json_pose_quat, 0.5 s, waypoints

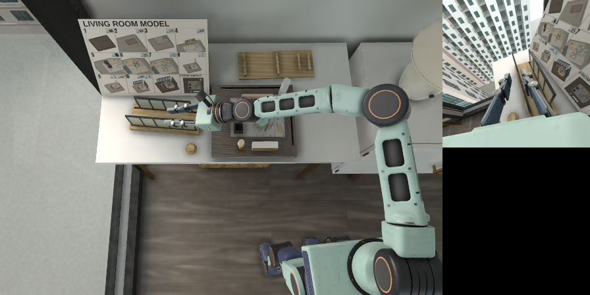R 545 504 167, 23 82 -53, 96 -27 0, 28. Base. Camera 147 384 1172, 27 -3 -96, -11 -99 0
{"arm": {"position": [0.545, 0.504, 0.167], "rotation": [0.295, -0.694, -0.530, -0.388], "gripper": 0.028}, "base": [0.000, 0.000, 0.000]}

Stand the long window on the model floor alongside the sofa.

{"arm": {"position": [0.558, 0.530, 0.147], "rotation": [0.311, -0.674, -0.553, -0.378]}}
